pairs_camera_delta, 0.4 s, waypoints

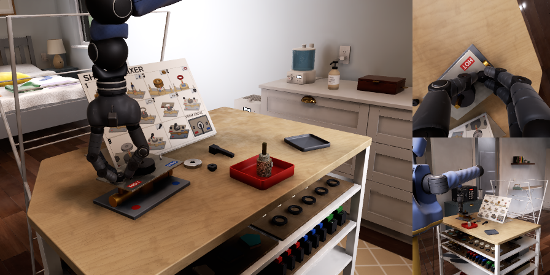R -195 75 799, 0 94 33, -99 5 -14, 13, tips 0 -19 177, 15 15 178, -15 18 178. Camera 420, -4 -94 -33

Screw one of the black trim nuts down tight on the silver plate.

position x=+2 y=-23 z=-5 rotation rx=-0.3 ry=-7.6 rz=-2.9 grip=+13 thumb thumb_x=+0 thumb_y=-6 thumb_z=+0 index index_x=+0 index_y=+8 index_z=+0 middle middle_x=+0 middle_y=+7 middle_z=+0
